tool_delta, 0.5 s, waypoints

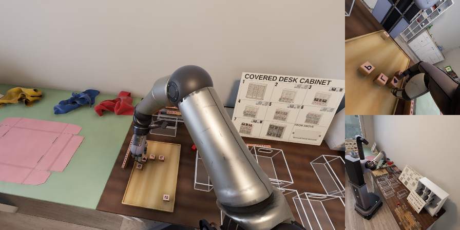R -124 571 263, -1 100 -3, -26 -4 -96, 17, tips 13 19 104, 13 61 106, 5 36 62, -8 34 55. Base. Head -20 49. Camera 612, 0 76 66, 100 0 0

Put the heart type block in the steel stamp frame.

R500499512500500500501t500499500i500499500m500500500r500500500 B500500500 E501500
